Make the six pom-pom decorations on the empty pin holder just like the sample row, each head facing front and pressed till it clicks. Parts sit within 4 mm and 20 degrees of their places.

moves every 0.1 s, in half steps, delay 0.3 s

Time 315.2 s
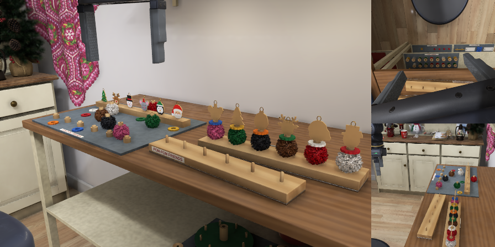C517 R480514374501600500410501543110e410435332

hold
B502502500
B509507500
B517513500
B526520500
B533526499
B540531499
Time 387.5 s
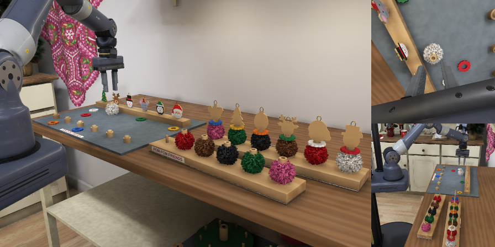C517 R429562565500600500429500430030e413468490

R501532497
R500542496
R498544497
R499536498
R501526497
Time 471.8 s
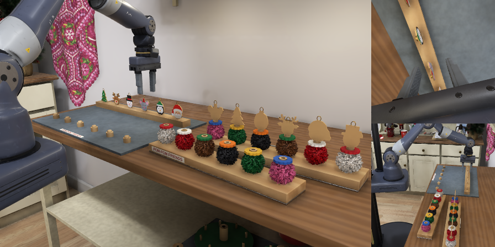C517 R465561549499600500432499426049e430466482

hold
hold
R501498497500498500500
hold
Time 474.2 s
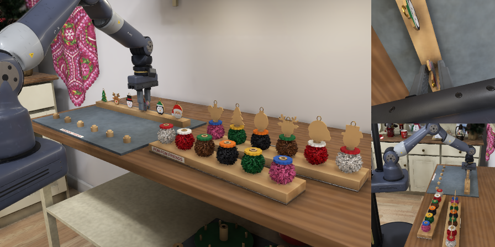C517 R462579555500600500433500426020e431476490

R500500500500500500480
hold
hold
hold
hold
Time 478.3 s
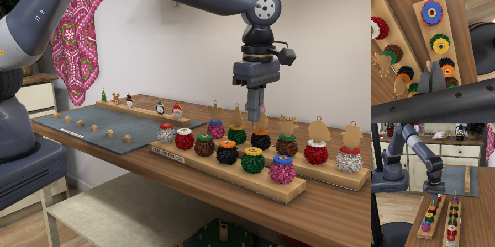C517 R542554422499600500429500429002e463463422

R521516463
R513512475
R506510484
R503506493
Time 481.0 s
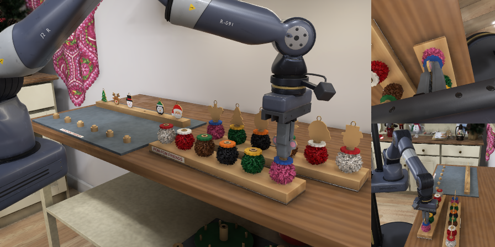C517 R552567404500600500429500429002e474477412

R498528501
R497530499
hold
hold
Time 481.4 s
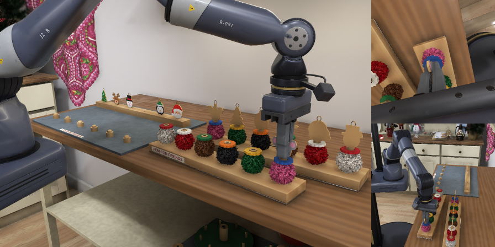C517 R552567404500600500429500429002e475478412

hold
R498520501
R498512501
R498504501
R498498501
R497494499
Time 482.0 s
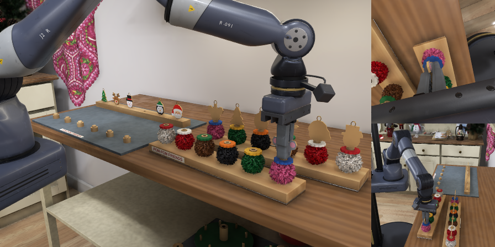C517 R552567404500600500429500429002e475478412

R497492499
hold
hold
R498498501
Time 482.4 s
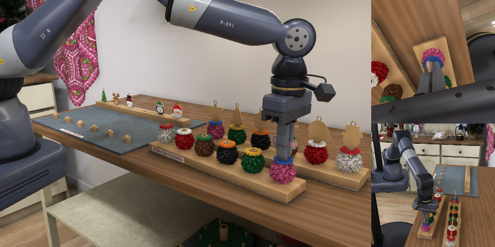C517 R552567404500600500429500429002e474477412

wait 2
R498502501
R498504501
hold
R498500501
hold
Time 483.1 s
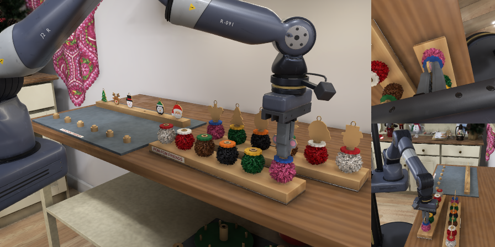C517 R552566404500600500429500429002e474477412

hold
hold
R497500499500500500518
hold
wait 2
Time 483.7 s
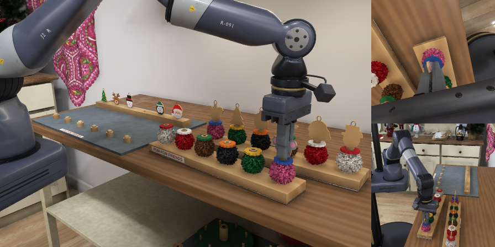C517 R552567404500600500429500429002e474477412

R498498501
hold
hold
R500478500
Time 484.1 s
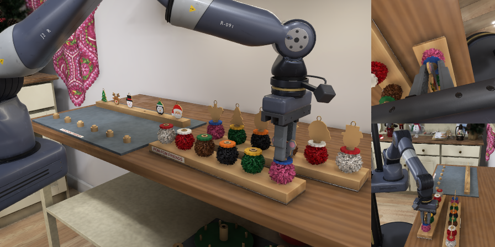C517 R552567404500600500429500429020e475478412

R500456500
R498436501
R497428502
R494430506
R487446517
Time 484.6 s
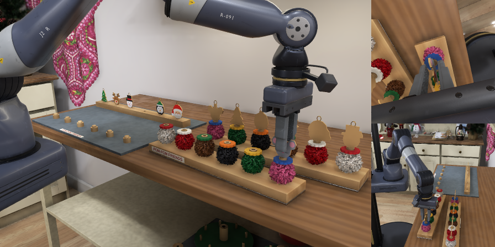C517 R552561404500600500429500429020e474476412

R472462542
R455478564
R444490580
R440498588
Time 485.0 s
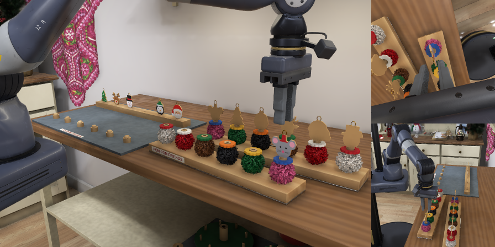C517 R550548407500600500429500429020e470470413

R438502592
R437504595
R438504592
R436504593500498500500
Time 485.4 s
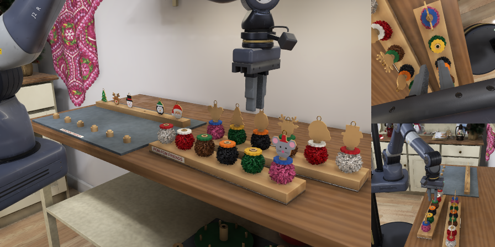C517 R539547424500600500429500429020e461460421

R438502592
R439502594
R439502591
R436504593
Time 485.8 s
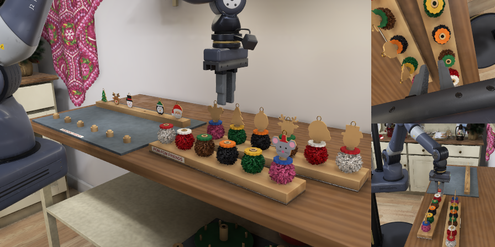C517 R525548445500600500430500429020e452453430

R438504592501498502500
R439504591
R439506591
R439506591
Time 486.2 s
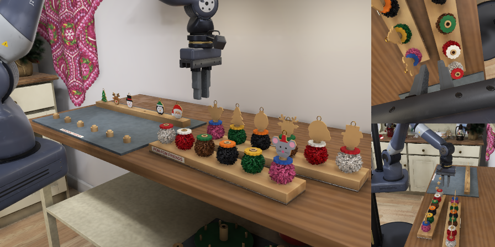C517 R511549465500600500430500429020e444449437

R438504592
R438506592
R438506592500498500500
R439506591
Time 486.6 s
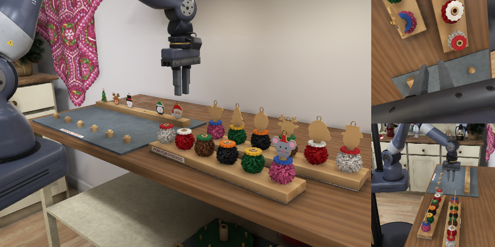C517 R498550485500600500430500428020e438448445

R439506591
R439506591
R439506591
R441506590
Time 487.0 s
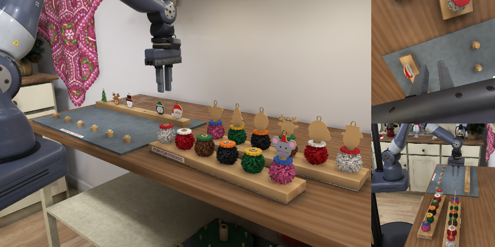C517 R484552505500600500431500428020e434449454

R439506591
R439506591500498500500
R439506591
R439506591
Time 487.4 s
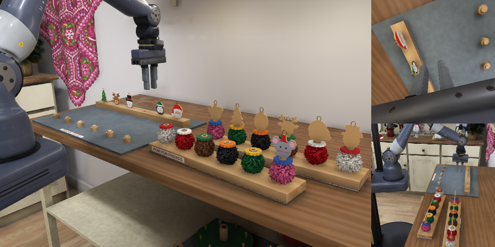C517 R471553525500600500431500428020e430452464

R439506591
R439506591
R438506589503498501500
R440506588
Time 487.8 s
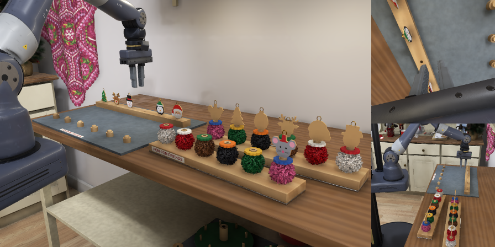C517 R457555546500600499432499427020e426458476

R443506586
R448508578
R455510567
R463512557
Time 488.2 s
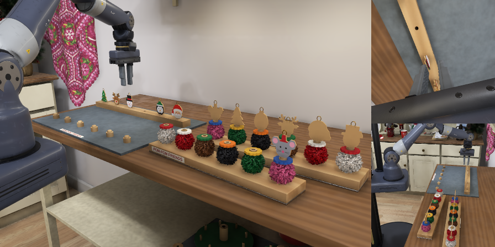C517 R444556566500600500432500426020e421468488

R469514548500498500500
R476514537
R481510526
R489506516
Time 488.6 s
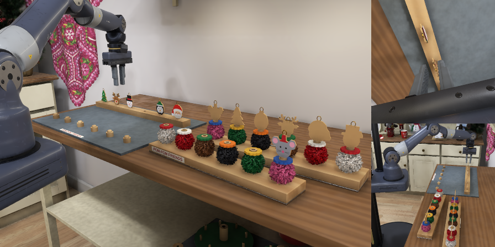C517 R435558579500600500432500426020e417481498

R494502506
hold
hold
hold
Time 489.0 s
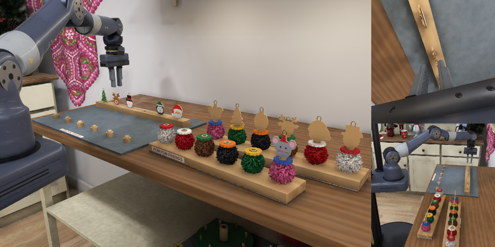C517 R430561586500600500433500426020e415490503

R502498499
hold
B501504500
B505516500
B509531500
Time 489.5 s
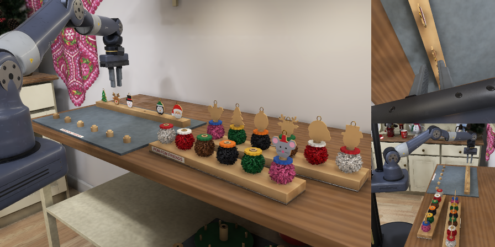C517 R430561586500600500433500426020e415490504

B512542500
B512542500
B510533501
B505517501
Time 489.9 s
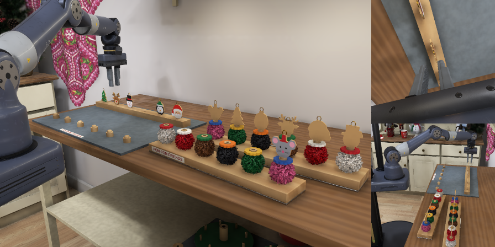C517 R426561590499600500433500426020e410490508

hold
hold
hold
R497500499
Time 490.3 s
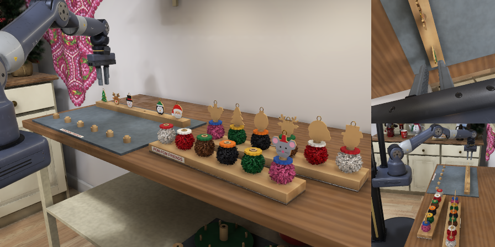C517 R413561601500600500433500426020e398490518

hold
hold
hold
R497512495
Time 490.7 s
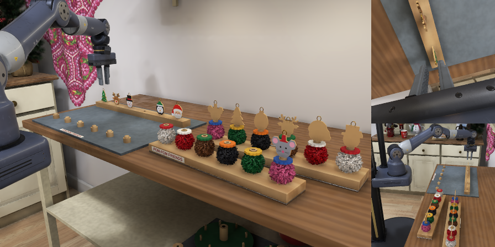C517 R414561600500600500433500426020e399490518

R494528494
R495544496
R500554496
R501554497
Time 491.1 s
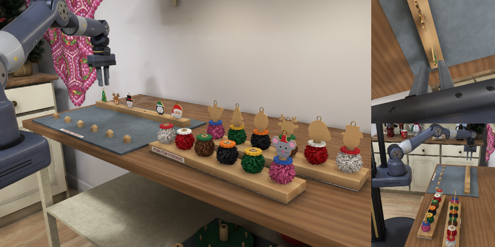C517 R413563600500600500433500426020e398490518

R501546497
R501532497
R501522497
R501510497
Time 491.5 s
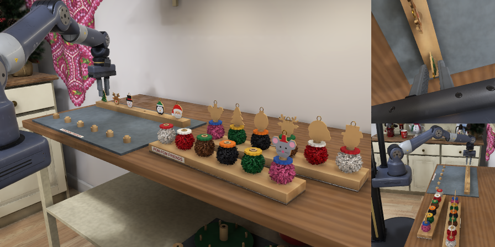C517 R413575600500600500433500426020e398494519

R501502497
hold
hold
hold
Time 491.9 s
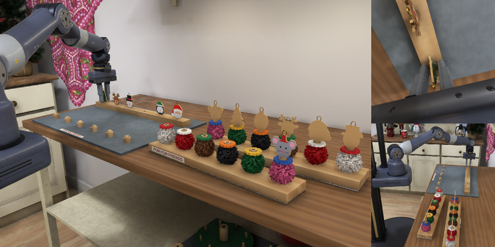C517 R413579600500600500433500426020e399496520

hold
R502498496
R504498495
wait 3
R497498499
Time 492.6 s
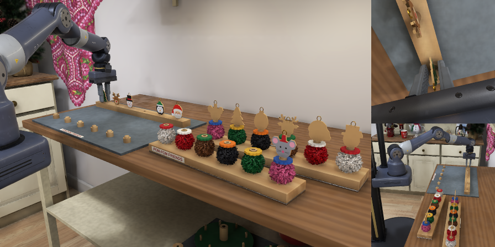C517 R414579599500600500433500426020e399496520

hold
R497498499
hold
hold
hold
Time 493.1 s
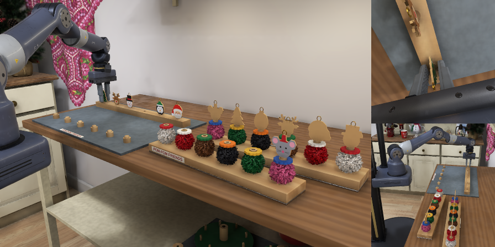C517 R413579600500600500433500426020e399496520

R501498497500500500480
hold
hold
hold
hold
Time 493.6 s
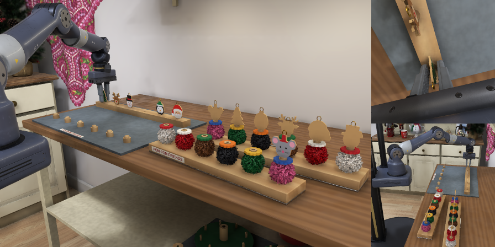C517 R413579600500600500433500426018e398496520

hold
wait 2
R501478497
R502454496
R507432488
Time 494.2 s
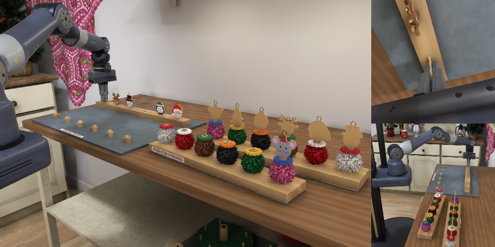C517 R413579600500600500433500426002e398496520

R513420480
R526420462500502500500
R536436444
R550458426
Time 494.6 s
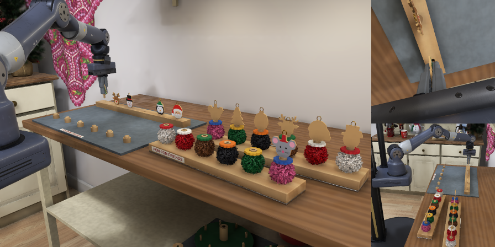C517 R414568598500600500433500426002e398491518

R558478413
R563490405
R563496405
R563498405500502500500
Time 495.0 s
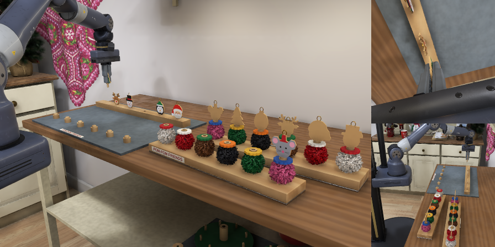C517 R421557588500600500432500426002e401475509

R563498405
R563498405
R561498406
R561498406
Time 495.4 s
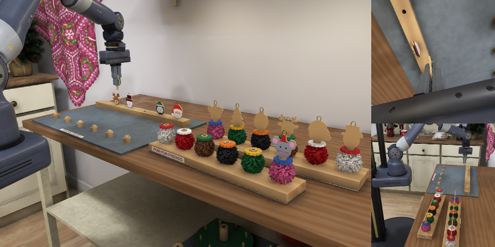C517 R437556565500600500432500427002e407463496

R563498405
R563498405500502500500
R562498408
R563498405
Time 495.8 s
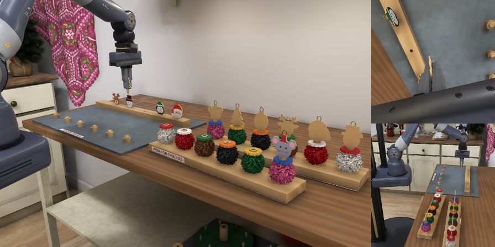C517 R449556548500600500432500427002e412455485

R562498408
R562498408
R563498405
R561500406
